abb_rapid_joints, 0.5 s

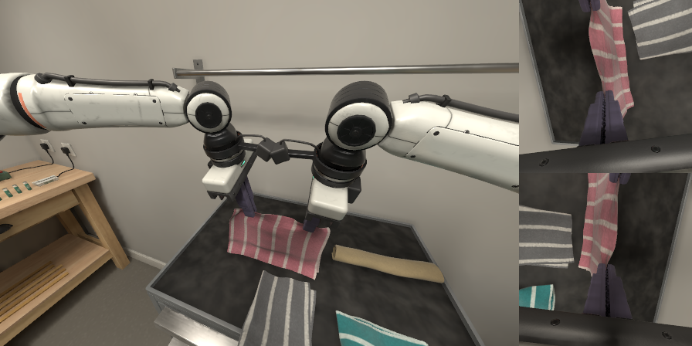R joints 103 18 -79 101 88 -95 -4, 464 -10 1118, 30 8 -95, 95 -8 30, 2. L joints 127 40 -108 109 106 -74 -30, 474 133 1119, 28 -13 -95, -95 7 -29, 2. Torso joints 402. Base. Head 15 28. Camera 158 24 1399, 85 23 -47, 26 -97 0
T_ROB_R: MoveAbsJ [103.0,18.4,-79.4,100.9,87.9,-95.3,-3.5], vmax, fine, tool0;
T_ROB_R: g_MoveTo 2.1;
T_ROB_L: MoveAbsJ [126.6,40.3,-108.4,109.2,106.2,-73.8,-29.5], vmax, fine, tool0;
T_ROB_L: g_MoveTo 2.2;
Set_torso [402.1];
Set_base [0.0,0.0,0.0];
Set_head [15.1,27.9];

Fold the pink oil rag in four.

T_ROB_R: MoveAbsJ [99.5,18.0,-80.8,94.0,87.2,-93.0,-9.9], vmax, fine, tool0;
T_ROB_R: g_MoveTo 3.0;
T_ROB_L: MoveAbsJ [121.9,36.6,-110.3,100.6,108.0,-72.6,-35.6], vmax, fine, tool0;
T_ROB_L: g_MoveTo 3.1;
